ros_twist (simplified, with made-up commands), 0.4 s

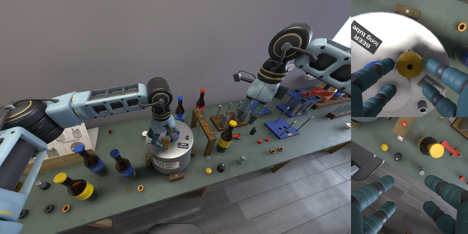R 447 -254 1071, 0 0 -100, 76 -65 0, 35, tips 18 -26 131, 19 26 131, -19 26 131, -19 -26 131. L 425 44 953, 0 0 -100, -50 87 0, 35, tips 19 26 131, 19 -26 131, -19 -25 131, -19 25 131. Base. Head 0 45. Camera 135 -1 1371, 70 0 -71, 0 -100 0

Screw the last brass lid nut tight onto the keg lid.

right_twist: {linear: {x: 0.000, y: 0.000, z: 0.000}, angular: {x: 0.00, y: 0.00, z: 0.00}}
right_gripper: {position: 0.035}
right_thumb: {thumb_x: 0.000, thumb_y: 0.000, thumb_z: 0.000}
right_index: {index_x: 0.000, index_y: 0.000, index_z: 0.000}
right_middle: {middle_x: 0.000, middle_y: 0.000, middle_z: 0.000}
right_ring: {ring_x: 0.000, ring_y: 0.000, ring_z: 0.000}
left_twist: {linear: {x: -0.025, y: 0.020, z: -0.001}, angular: {x: 0.01, y: -0.01, z: 1.76}}
left_gripper: {position: 0.035}
left_thumb: {thumb_x: 0.000, thumb_y: 0.000, thumb_z: 0.000}
left_index: {index_x: 0.000, index_y: 0.000, index_z: 0.000}
left_middle: {middle_x: 0.000, middle_y: -0.003, middle_z: 0.001}
left_ring: {ring_x: 0.000, ring_y: 0.003, ring_z: 0.001}
cmd_vel: {linear: {x: 0.000, y: 0.000}, angular: {z: 0.000}}
head: {pan: 0.00, tilt: 0.00}
